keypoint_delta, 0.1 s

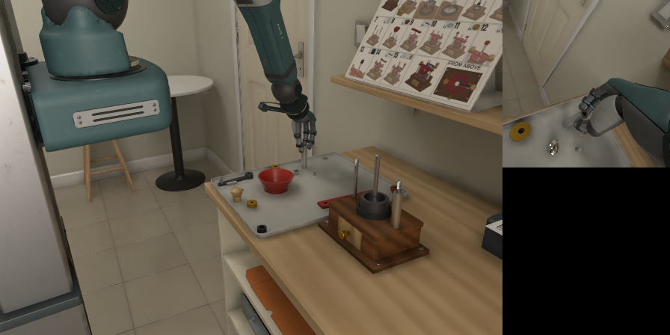R 141 448 1169, 3 100 3, 59 -4 81, 19, tips 16 30 124, 24 64 125, 7 62 126. Base. Camera 525, -2 40 92, 100 4 0

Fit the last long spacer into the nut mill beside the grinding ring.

R500500500504500506496500494t500502500i500495500m500494500 B500500500
